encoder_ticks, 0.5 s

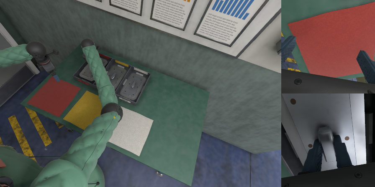R joints 49 -3 -54 66 37 -99 49, 838 185 843, 0 0 -100, 1 -100 0, 22. L joints 29 55 -40 124 61 -102 27, 598 310 943, 0 0 -100, -41 -91 0, 110. Torso joints 795. Base. Camera 267 -377 1735, 50 13 -86, 40 -91 10
2609,2016,1433,2794,2468,923,2608,22,2379,2670,1594,3461,2739,886,2357,110,795,0,0,2048

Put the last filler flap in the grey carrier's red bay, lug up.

2609,2018,1434,2796,2469,921,2608,0,2379,2670,1593,3461,2738,886,2357,110,795,0,0,2048
